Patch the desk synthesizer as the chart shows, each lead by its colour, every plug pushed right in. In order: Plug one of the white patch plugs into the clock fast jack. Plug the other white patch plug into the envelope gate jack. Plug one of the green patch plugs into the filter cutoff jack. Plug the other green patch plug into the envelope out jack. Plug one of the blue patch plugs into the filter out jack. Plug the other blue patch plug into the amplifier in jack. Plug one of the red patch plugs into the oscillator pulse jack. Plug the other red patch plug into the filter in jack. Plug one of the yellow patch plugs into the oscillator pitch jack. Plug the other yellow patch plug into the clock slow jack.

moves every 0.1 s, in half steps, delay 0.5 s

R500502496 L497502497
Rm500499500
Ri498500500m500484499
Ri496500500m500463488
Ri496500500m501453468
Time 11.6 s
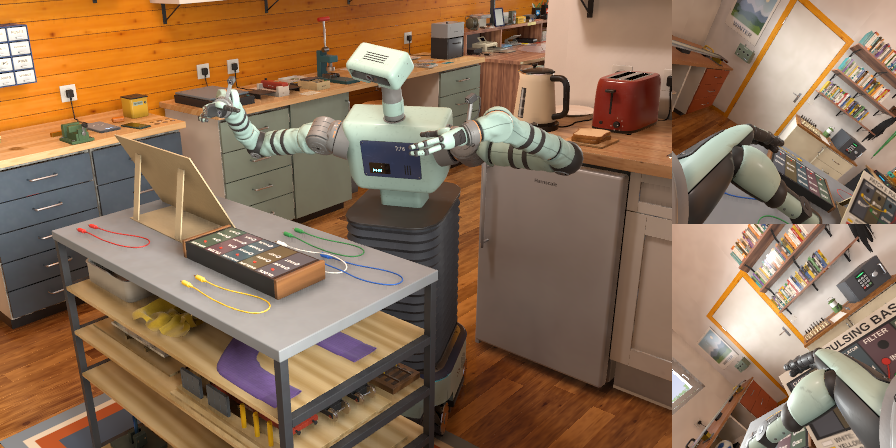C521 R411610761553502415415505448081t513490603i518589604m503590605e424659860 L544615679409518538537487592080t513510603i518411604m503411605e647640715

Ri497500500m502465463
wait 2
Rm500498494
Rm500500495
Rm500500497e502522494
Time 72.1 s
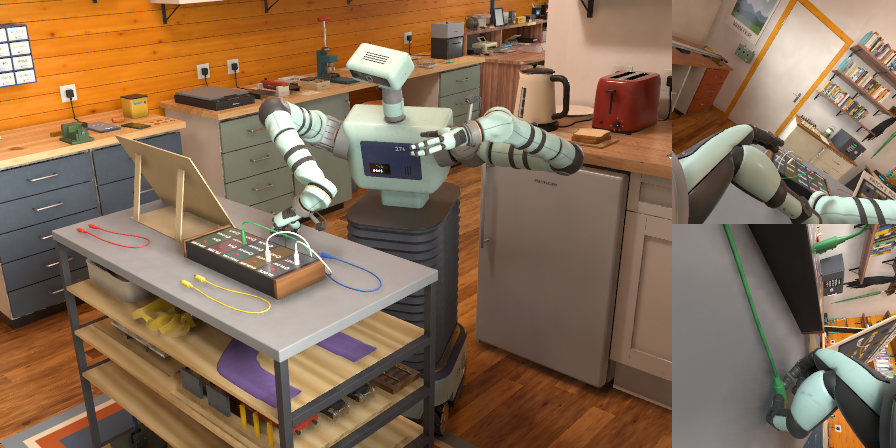C521 R455689719494583555400498493003t515527591i515549592m505537562e449609745 L544614679409517538536487592080t513510603i518411604m503411605e648640715

R491408484471498497500m500500497
R487414469465498495500i503486491
R480430453465498497500e473466547
R476446441465498497500m500500498
R474458436463498496500
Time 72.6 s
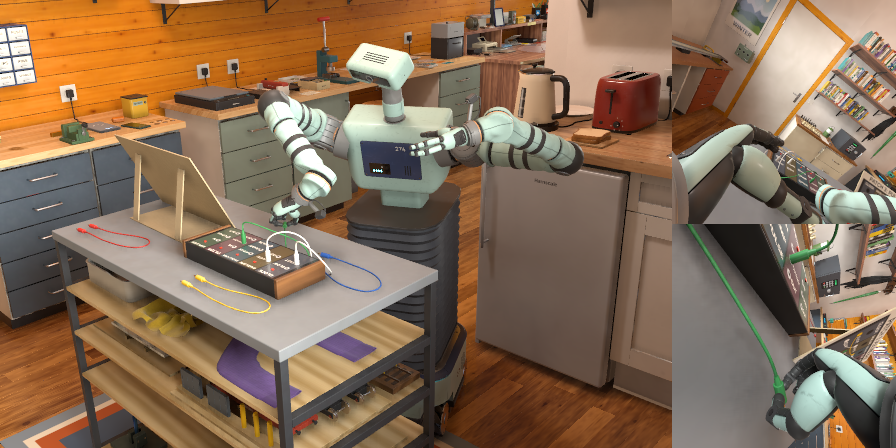C521 R455679718494585552400498493002t515527590i515547592m506537557e449604748 L544615679409517538537487592080t513510603i518411604m503411605e648640715

R474466436463496496500
R473470438463496496500m500501499
R473476438463498496500
R474480436461498495500
R475482434461498495500
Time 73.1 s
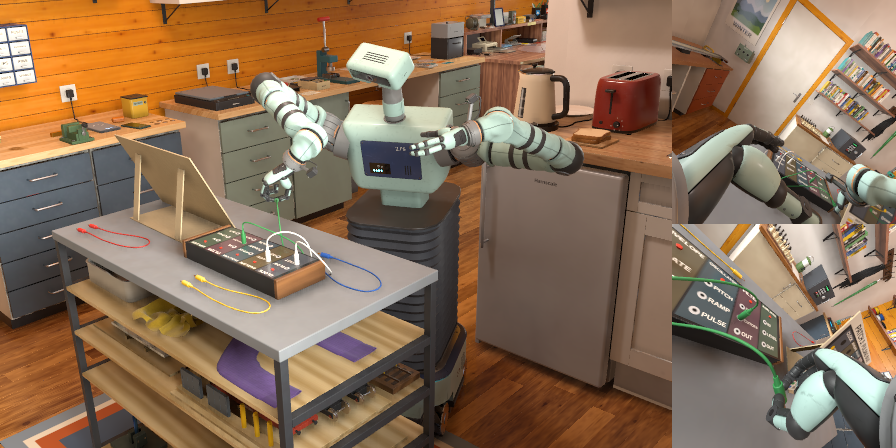C521 R450659706497598521400499491002t515527590i516547592m506537554e443594759 L544615679409517538536487592080t513510603i518411604m503411605e648640715

R476482435461498495500
R479482434461496495500
R484484431461496495500
R489486429461498495500
R500490429461498495500
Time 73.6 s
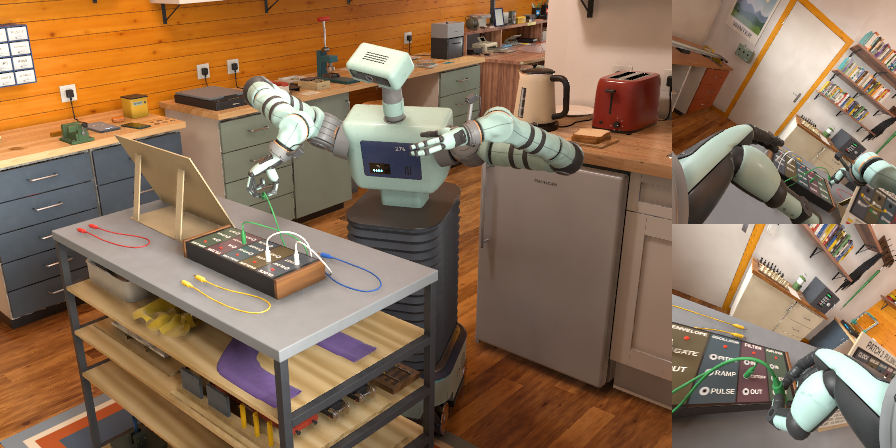C521 R444650688501599486401499490003t515527590i516547592m506538553e437597762 L544614679409517538536487592080t513510603i518411604m503411605e648640715

R521498435462498493500
R537506444464498494500
R537514461471498497500
R530524478480498496500e493516497
R527526485484498498500e478540496
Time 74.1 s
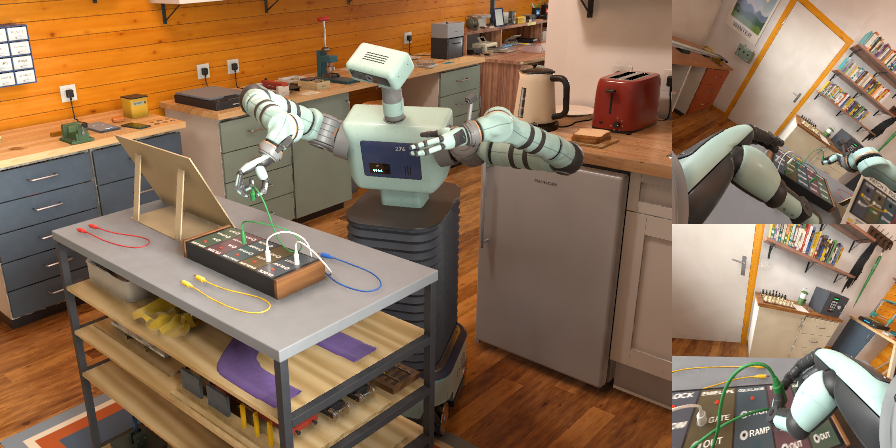C521 R440644669505588453401499488003t515528590i516547592m506538553e435602760 L544614679409517538536487592080t513510603i518411604m503411605e648640715

R540530481486494499500e470592484
R529528481484496498500e465650480
R507552483474500494500e472676489
R501584481466502493500e488676504
R502588484470500495500e500642511
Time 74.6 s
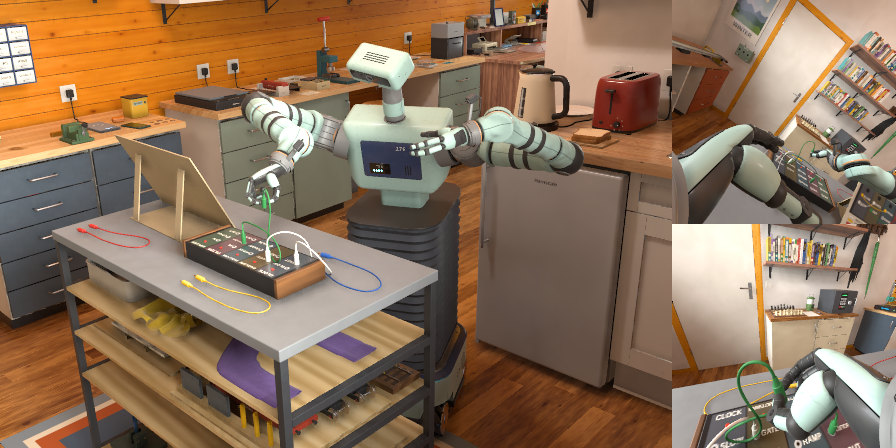C521 R449646658509573432401500487002t515528590i516547592m506538553e436607755 L544614679409517538536487592080t513510603i518411604m503411605e648640715

R501576487478500496500e505600515
R502556490487500499500t502516491i503485490e506562513
R500536494e503534508
R500522496e500518506
hold
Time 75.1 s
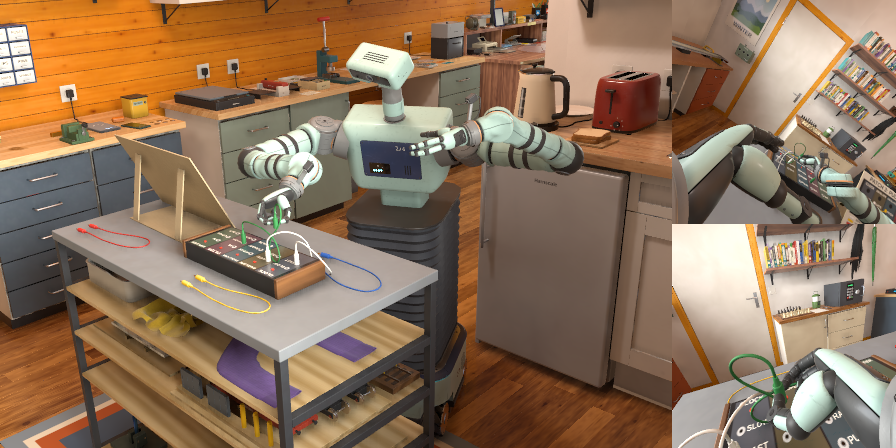C521 R454659653513557419401500485002t515528590i516547592m506538553e431645751 L544615679409517538536487592080t513510603i518411604m503411605e648640715

hold
hold
hold
R497512501
R499518504e496520511
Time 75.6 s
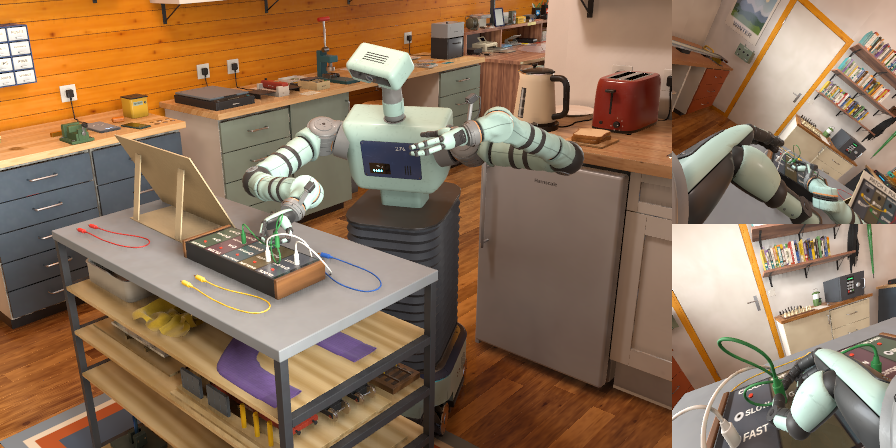C521 R455669652513550414401500485002t515528590i516547592m506538553e433661752 L544614679409517538536487592080t513510603i518411604m503411605e648640715

R497516501e500524511
R498512499e502520507
R499512497e502518507
R497512497e502518505
R497510497506500507500e508518501
R500508496513502516500e517518494
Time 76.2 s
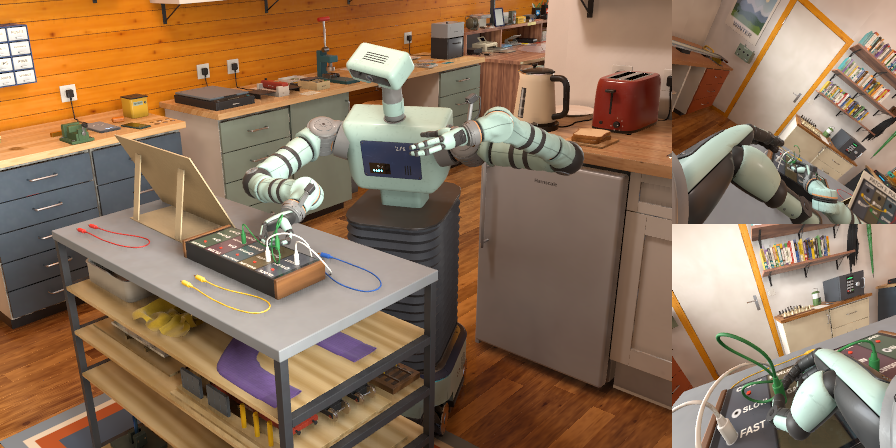C521 R455670652513550414401500485003t515528591i516547592m506538553e433663753 L544614679409517538536487592080t513510603i518411604m503411605e648640715

R500506496515502521500e521516491
R497506497513502520500e519516495
R497508497508500512500
R494508498505500504500
hold
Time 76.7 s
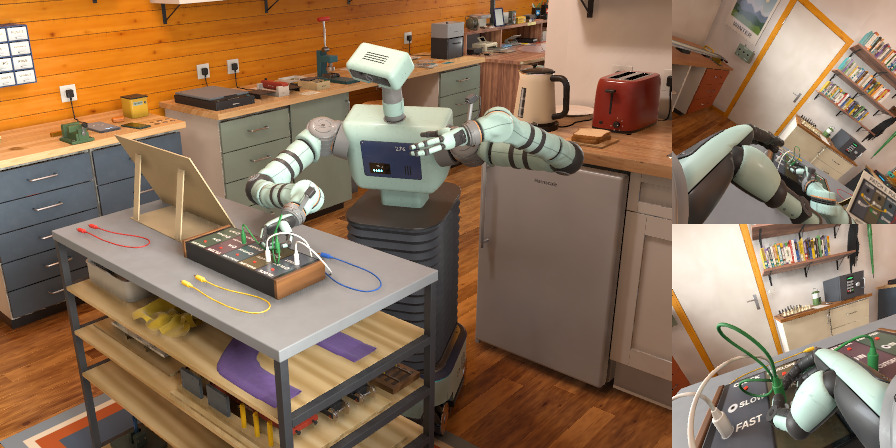C521 R455672653512552415401498485003t515527591i516547592m506538553e436668753 L544614679409517538536487592080t513510603i518411604m503411605e648640715

R495506496
hold
R497506497
hold
hold
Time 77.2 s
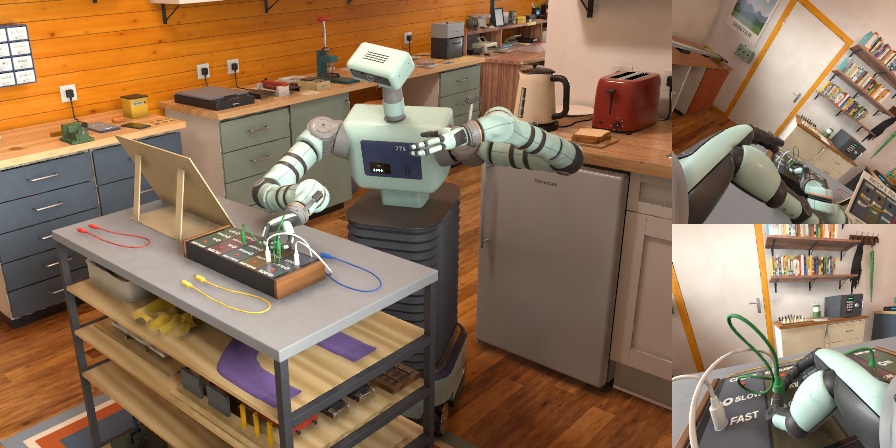C521 R455673653504561421402486485003t516527591i516547592m506538553e440670751 L544614679409517538536487592080t513510603i518411604m503411605e648640715

Rt501520488i504481487e500512504
Rt501521487i504481486
R497510497e504518506
R497512497t501522486i504480485e508520507
R497514497e506520507
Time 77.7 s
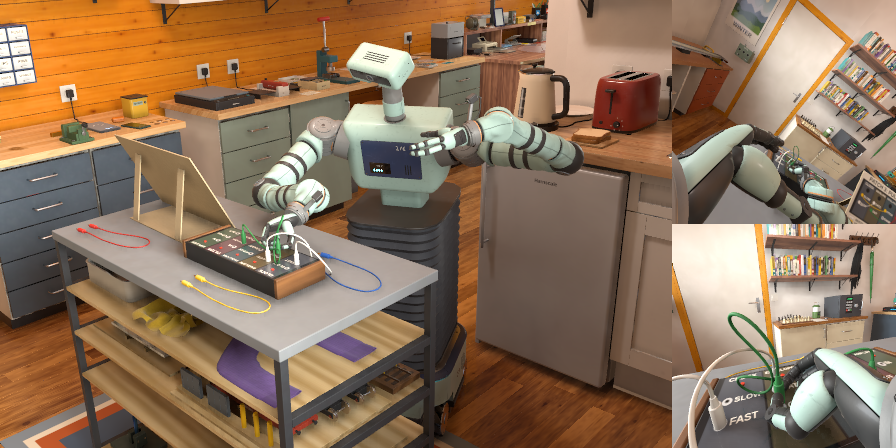C521 R455673653504561421402486485003t517527591i516547592m506538553e440670751 L544614679409517538536487592080t513510603i518411604m503411605e648640715

R497516497e506520507
R497518497e505520509
R497518497e505518509
R497520497
R499522497
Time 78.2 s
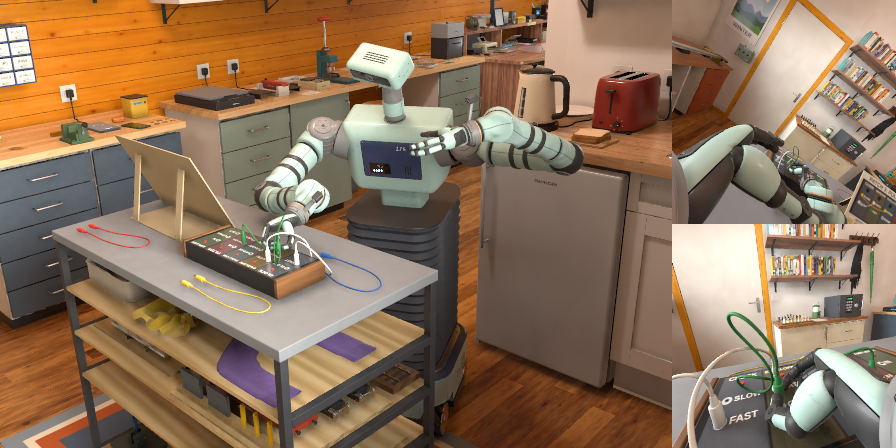C521 R455673653504561421402486485003t517527591i516547592m506538553e442673751 L544614679409517538536487592080t513510603i518411604m503411605e648640715

R494504498500500500500
hold
hold
Rt501523485i505480484
hold
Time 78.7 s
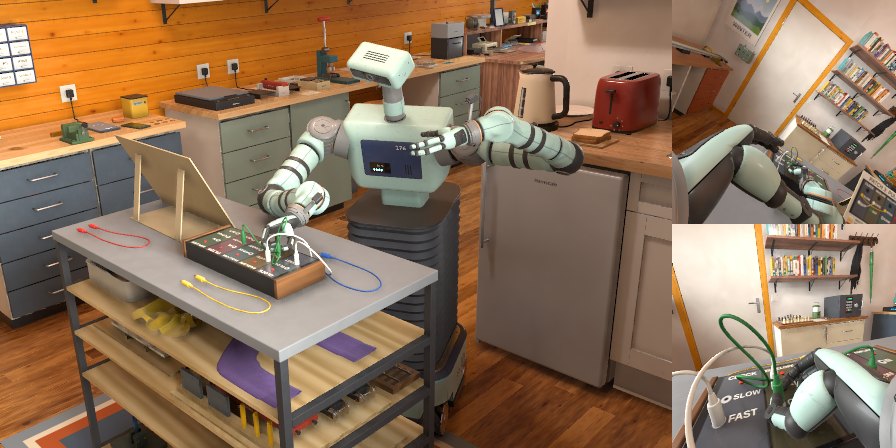C521 R455674653503561421402486485002t517527591i516546592m506538553e443675752 L545614679409517538536487592080t513510603i518411604m503411605e647640715

R495506496e494498504
Re490492503
Re500506504 L493498497
hold
hold
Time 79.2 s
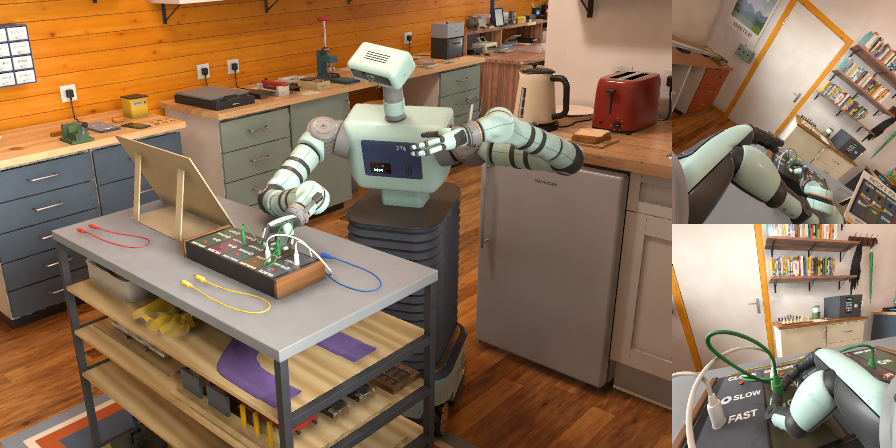C521 R455674653503561421402486485002t517527592i516546593m506538553e443675752 L545615679409517538536487592080t513510603i518411604m503411605e647640715

R496502499t500519489i504485488m500500501
Rt498508495i501497495m500499506
R497504497t497499499i499507499
Rt497497499i499508499
Ri499508500
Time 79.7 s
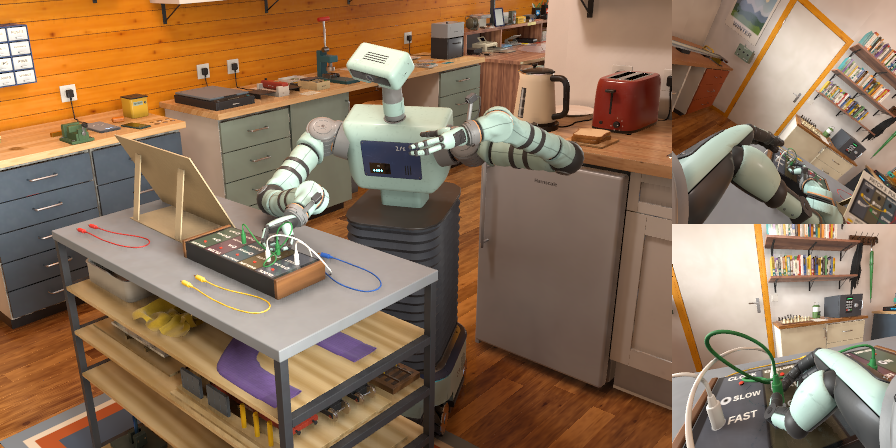C521 R455674653504561421402486485002t517527592i515546593m506538553e443675752 L544614679409517538536487592080t513510603i518411604m503411605e648640715

Rt499497500m500500502
Rt500499500i500502500m500500504
hold
Rt500503500i500498500
R498500495504500500500t500505500i500496500
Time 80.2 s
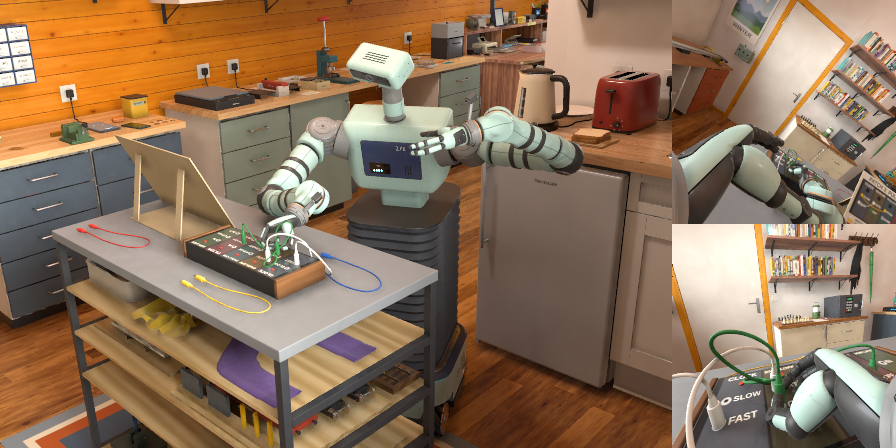C521 R454674652503561421402486485005t515527591i515551591m506537559e443675752 L544614679409517538536487592080t513510603i518411604m503411605e648640715

R498494495506500500500i500496500
R500496496t500498500i500495500
R498502495502500501500i500495500
R497504497
Ri500495500
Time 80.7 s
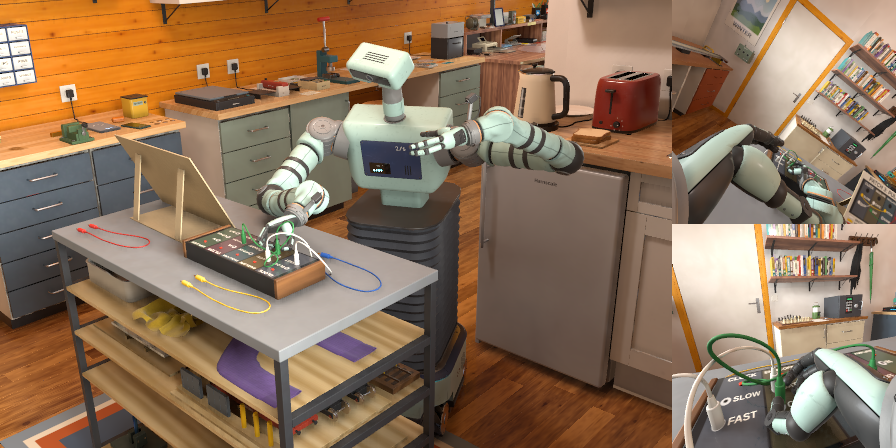C521 R454674653503561421402486485009t514525590i515555591m506537562e443675752 L544614679409517538536487592080t513510603i518411604m503411605e648640715

Ri500495500
Ri501495500
Rt501505498i501497498m500500499
Rt502511496i502492495m500500497
Rt502517492i503487490
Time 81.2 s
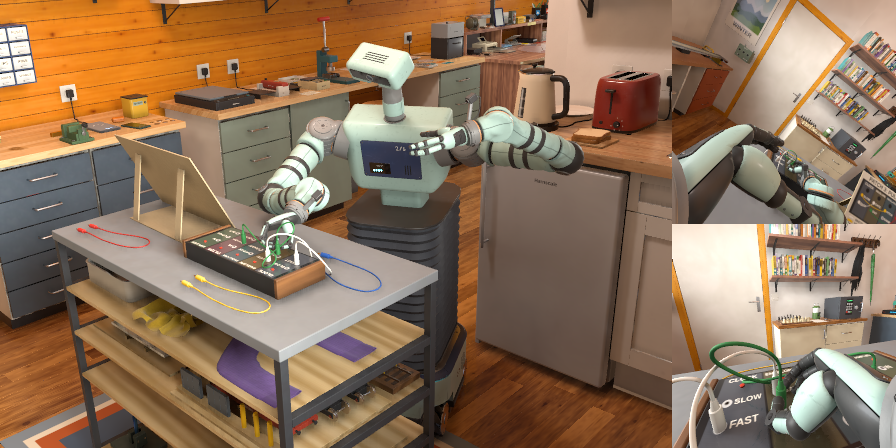C521 R455672652503563423402486485006t514525591i515549592m506537563e444674750 L544614679409517538536487592080t513510603i518411604m503411605e648640715

Rt502517491i502486490m500500497
Rt502518491i501486490m500500497 L494502498
hold
Rm500500497
Ri503485490
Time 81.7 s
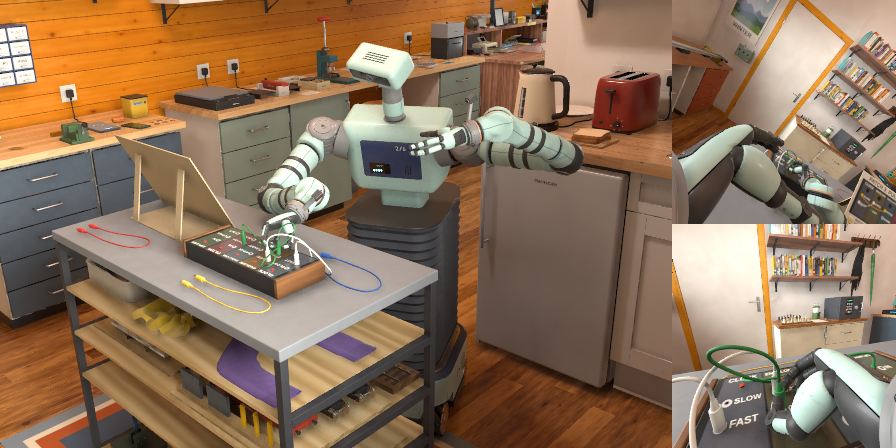C521 R455672652503563423402486485004t515525591i517545592m506537561e444674751 L544614679409517538536487592080t513510603i518411604m503411605e648640715

hold
Rt502520489i504484489m500500498
R497506497t502523486i504482486m500500498
Ri504481485m500500498
R497508497t502524485m500501498
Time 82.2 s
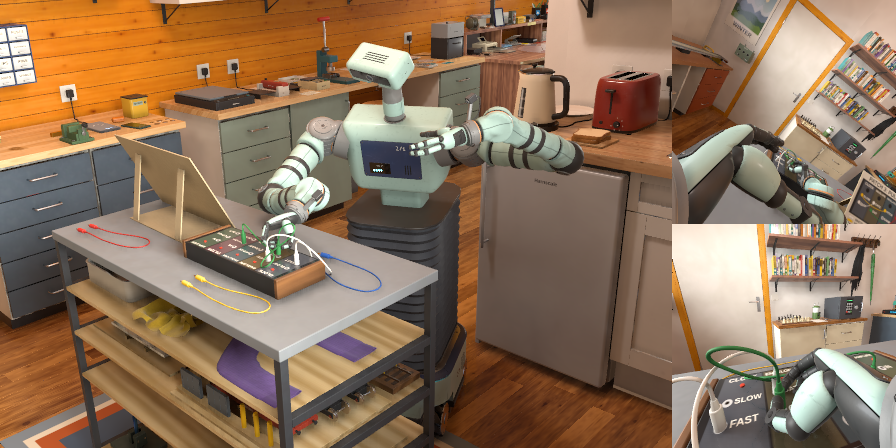C521 R455672652503563423402486485003t515525592i516545592m506537557e444674750 L544614679409517538536487592080t513510603i518411604m503411605e648640715

R497510497
R496516499
R496522499
R497528497
R498532495
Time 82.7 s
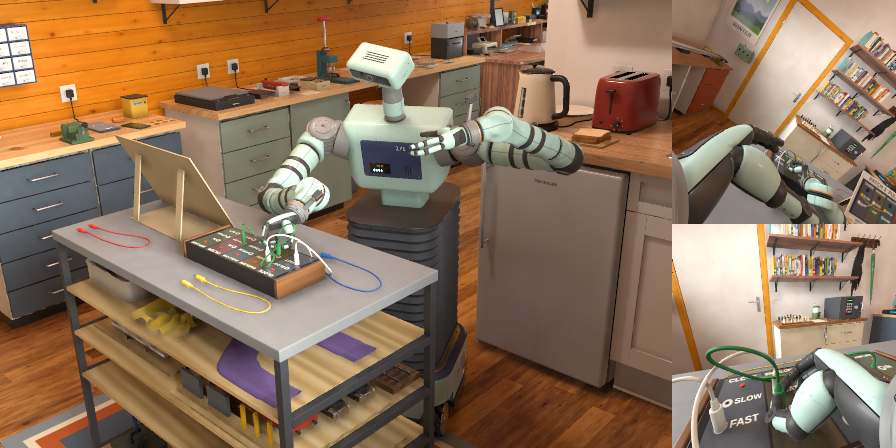C521 R455672652503563423402486485003t515525592i516544592m506537554e444674750 L544614679409517538536487592080t513510603i518411604m503411605e648640715

R500534496503500499500
R500532496
R500526496
R500524496
hold
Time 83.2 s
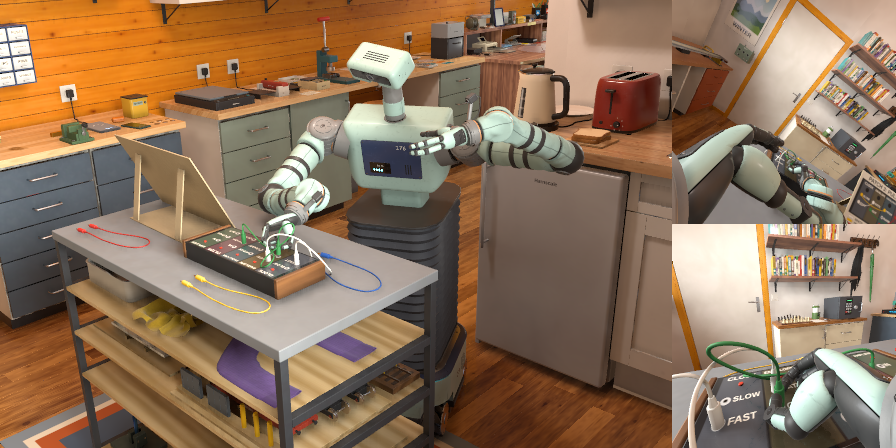C521 R454673653503563422402485485003t518526591i516545592m506538553e444675751 L544614679409517538537487592080t513510603i518411604m503411605e648640715

L493500495
Rt500521487
R497516497t499517490i503484488m500500501
R497506497501500498500t497507497i501497496m500499505
R497502497t496497499i499509499m500499506
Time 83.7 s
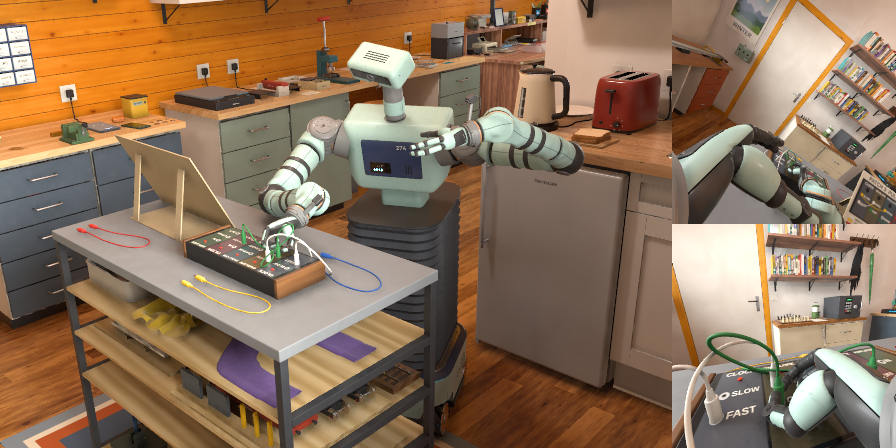C521 R454675653502563422402485485002t520528591i516546592m506538553e444675752 L544615679409517538536487592080t513510603i518411604m503411605e647640715

R497502497t495495500i498511500
R495492507t494494499i498512500m499500505e489502506
R492476516502500501500i499505500m499500504e483500510
R484444509506500502500t499499500e488480497
R481418494511496504500e497452480
R481412493523494507500e502440473
R482422502530492510500e504438474
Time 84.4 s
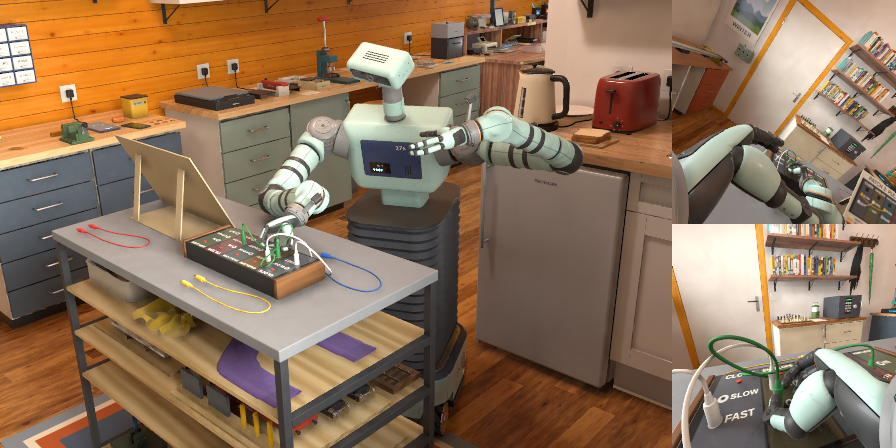C521 R454674653503563422402486485007t517525591i515552591m506537558e444675751 L544614679409517538537487592080t513510603i518411604m503411605e647640715

R481438516534490511500
R477452530536492512500
R476464538535492514500
R479474541535494514500
R480484544537494515500
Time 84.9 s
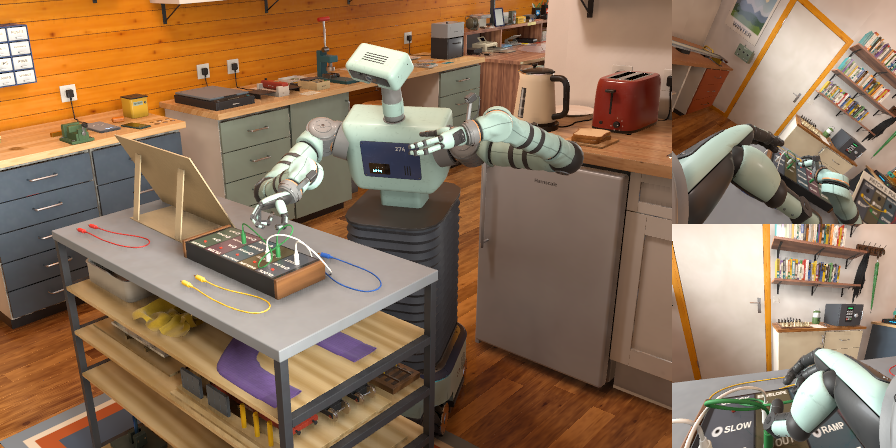C521 R451658655502570429403484481013t514522591i514557591m505537562e442666747 L544614679409517538536487592080t513510603i518411604m503411605e648640715

R480494544537496515500
R480504535530498512500
R487502521520496510500e566540479
R487510521519498507500e616562468
R487524523521502506500e599550479
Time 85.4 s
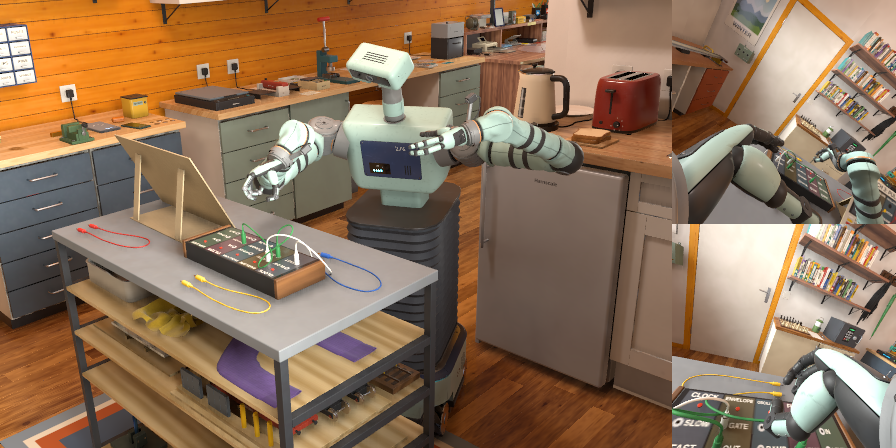C521 R446644665497589455407481468013t514522591i514557591m505537562e443656744 L544614679409517538536487592080t513510603i518411604m503411605e648640715

R492524514515504506500
R494510504
R494506498502502501500
hold
hold
